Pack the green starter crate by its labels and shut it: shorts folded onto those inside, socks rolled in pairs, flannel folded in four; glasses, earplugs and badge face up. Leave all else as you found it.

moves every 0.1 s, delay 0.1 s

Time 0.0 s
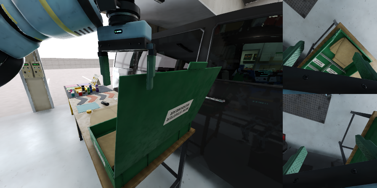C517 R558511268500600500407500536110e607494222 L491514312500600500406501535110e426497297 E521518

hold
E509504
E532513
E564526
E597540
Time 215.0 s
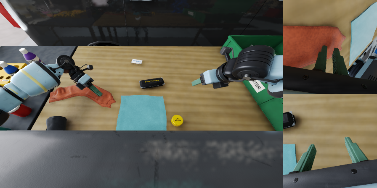C558 R572596327493590542599500517065e639540259 L443622326558575468563434459014e380570274 E500558

L506494496507500512506
L507493496507500511500
L507494495508500512505
L507499494509500514500
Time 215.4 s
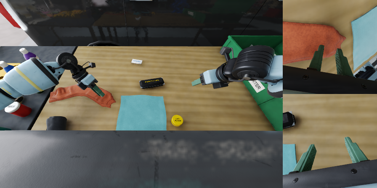C558 R572596327493590542599500517065e639540259 L446619324544587477573451452027e378565274 E500558

L509504494509500515505
L511506493510500515500
L511506493510500515505
L511506493510500515500
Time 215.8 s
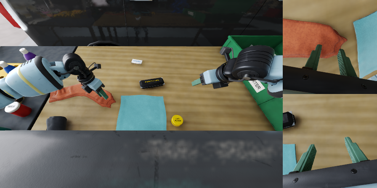C558 R572596327493590542599500517065e639540259 L449620321523597491581476447037e379564276 E500558

L510505494510500515504
L510504494510500515500
L510505493510500514500
L506507496506500509500
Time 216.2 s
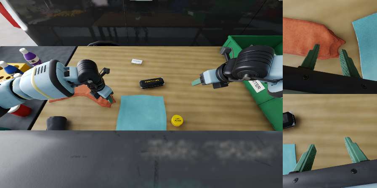C558 R572596327493590542599500517065e639540259 L454622318500600506584503445046e385565282 E500558

L502509499
L500510500
L500510499
L500506499
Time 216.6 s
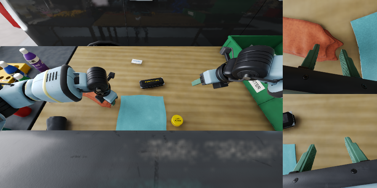C558 R572596327493590542599500517065e639540259 L456626317492599511583513446046e389567284 E500558

L500502500
hold
hold
L499501501500500500492
L498501502
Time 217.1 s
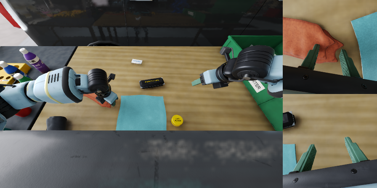C558 R572596327493590542599500517065e639540259 L456628317492599511583512446046e389567284 E500558

L496501503
L496501502500500500493
L496501502
L497501502500500500493
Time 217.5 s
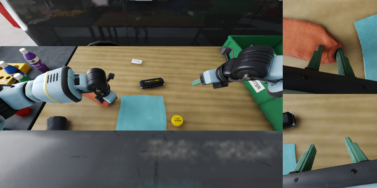C558 R572596327493590542599500517065e639540259 L454628318492599511583512446032e388567284 E500558

L497501502
L497501502500500500493
L497501502
L497501502500500500493
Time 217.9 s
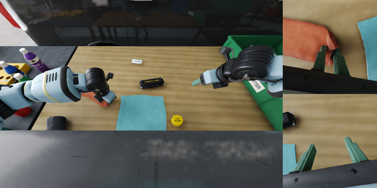C558 R572596327493590542599500517065e639540259 L453628319492599511583512446018e387567283 E500558

L497501502
L498502501500500500496
L498502501
L499502500500500499497
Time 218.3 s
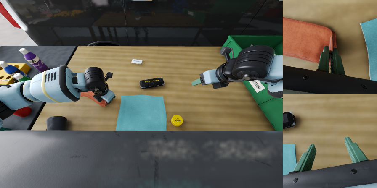C558 R572596327493590542599500517065e639540259 L452628320492599511583513446006e387567283 E500558

L500502500
hold
hold
hold
L500502500500500500504
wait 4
L499499500496500495507
L498496501492500489500e489493493
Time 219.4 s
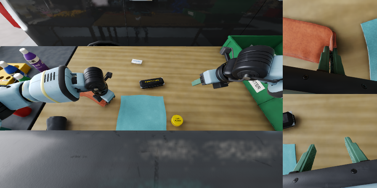C558 R572596327493590542599500517065e639540259 L452628320493599511583512446005e386567282 E500558

L497494502491500486500
L498492502491500486500
L498492501491500486500
L497491502491500487500
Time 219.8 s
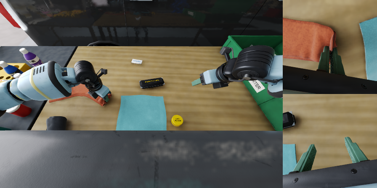C558 R572596327493590542599500517065e639540259 L451625320511599499583490446005e381564279 E500558

L496493503492500487500
L495495504492500487500
L494497504492500488500
L494496505492500488500
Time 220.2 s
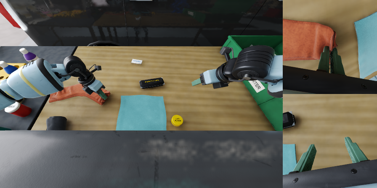C558 R572596327493590542599500517065e639540259 L449622321531594486579467448005e378564275 E500558

L493496505492500488500
L493497504492500488500
L492499505492500488500
L491503506492500489500
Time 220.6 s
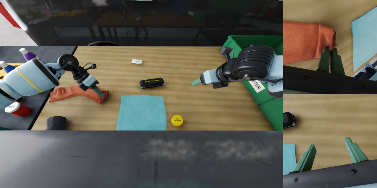C558 R572596327493590542599500517065e639540259 L446620323547585476571447454005e378566274 E500558

L490504507493500489500
L490505507493500489500
L491507506493500489500
L493507504494500491500
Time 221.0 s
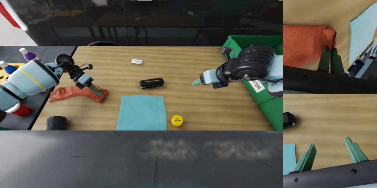C558 R572596327493590542599500517065e639540259 L442622326561572467560431461005e380569275 E500558

L497505502496500495500
L499502501
hold
hold
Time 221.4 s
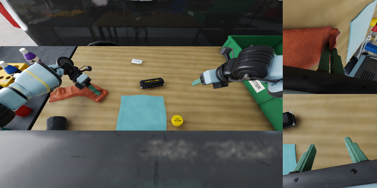C558 R572596327493590542599500517065e639540259 L440624328567564462554423465005e383572276 E500558

L499500500504500506510
L498500501509500513500
L498499501511500515500
L498500501510500515507
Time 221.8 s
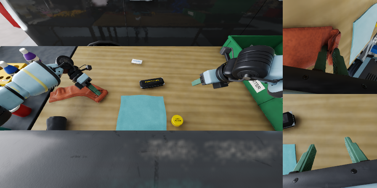C558 R572596327493590542599500517065e639540259 L439624328560573467561431460015e381570275 E500558

L497501502509500514500
L496502503508500513506
L496502503508500513500
L496502502509500513505
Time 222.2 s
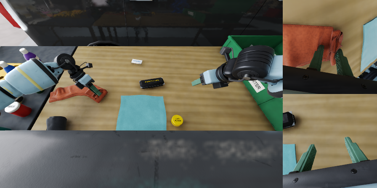C558 R572596327493590542599500517065e639540259 L438624329543588478573452452028e378566274 E500558

L496501503509500513500
L497500502508500513500
L499493501507500511500
L501486500507500510503
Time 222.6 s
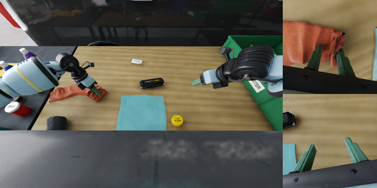C558 R572596327493590542599500517065e639540259 L437625330524596490581474447033e377563275 E500558

L501483499506500510500
L503483498506500510500e501488506
L508488494507500512500
L514492491509500514500
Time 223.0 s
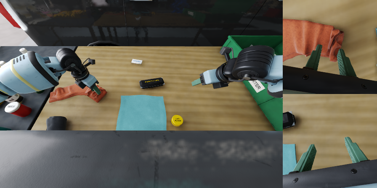C558 R572596327493590542599500517065e639540259 L437618329510600500584492446036e377559276 E500558

L516494489510500515500
L517494489510500515500
L516494489510500515500
L515494490509500515500
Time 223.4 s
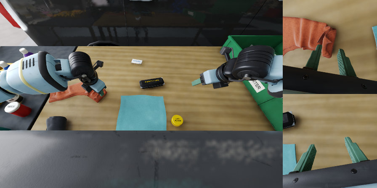C558 R572596327493590542599500517065e639540259 L444615325488598514582518446036e383558282 E500558

L509496494506500509500
L503499498
hold
hold
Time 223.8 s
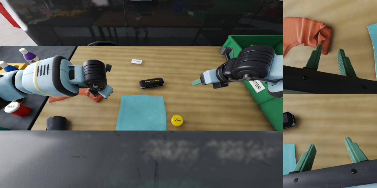C558 R572596327493590542599500517065e639540259 L448613322474594523579534449036e389558287 E500558

L497508504499498500497
L494516507500495500495
L492519508500494500500
L492518508500495500500
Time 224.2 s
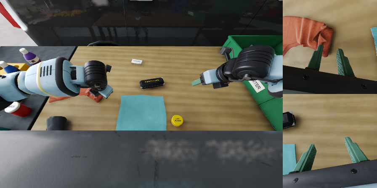C558 R572596327493590542599500517065e639540259 L447617323473594522581534452031e389560287 E500558

L493515506
L495512503
L496510502
L496509502500500500495
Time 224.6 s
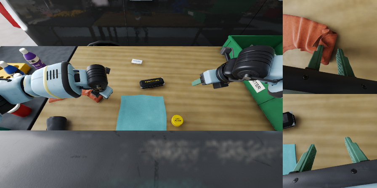C558 R572596327493590542599500517065e639540259 L444623326472594521583534455031e389563286 E500558

L497506501499500498500
L498503501498500496495
L498502501497500495500
L498502501497500495495
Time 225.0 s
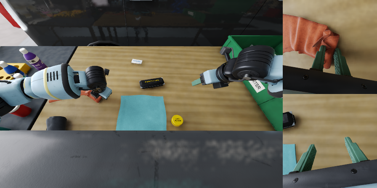C558 R572596327493590542599500517065e639540259 L442626327475595519584531455021e387563284 E500558

L498502501498500495500
L499501501498500495495
L498501501497500495500
L498503501497500495497
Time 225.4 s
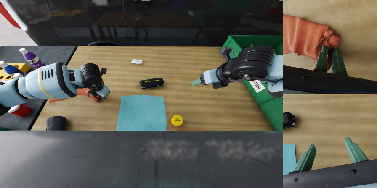C558 R572596327493590542599500517065e639540259 L441626327482597516586523454011e385563282 E500558

L498503501497500495500
L498503501497500496497
L499503501499500497500
hold
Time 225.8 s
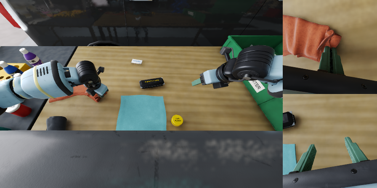C558 R572596327493590542599500517065e639540259 L441627328489599512587515453003e383563281 E500558

hold
hold
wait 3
L504501497498500498500
L509500494497501496500
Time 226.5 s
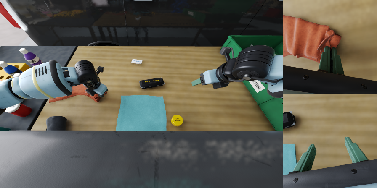C558 R572596327493590542599500517065e639540259 L441627328490599512587514453003e382563280 E500558

L512499494497501495500
L512497494497501494500
L512497494497501494500
L511497494497501495500
